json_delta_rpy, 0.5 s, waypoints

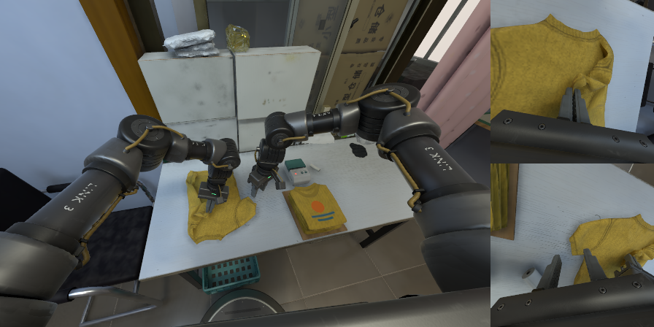R 503 -95 107, -1 14 -99, -60 79 12, 42. L 485 109 29, -24 31 -92, 8 95 30, 3. Base. Camera 131 -8 648, 70 -7 -71, -9 -100 0

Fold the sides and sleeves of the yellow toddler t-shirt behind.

{"right": {"position": {"x": -0.1, "y": 0.2, "z": -0.2}}, "left": {"position": {"x": -3.5, "y": -1.4, "z": -3.9}, "rotation": {"roll": 0.1, "pitch": 0.0, "yaw": 0.0}, "grip": 0.16}}
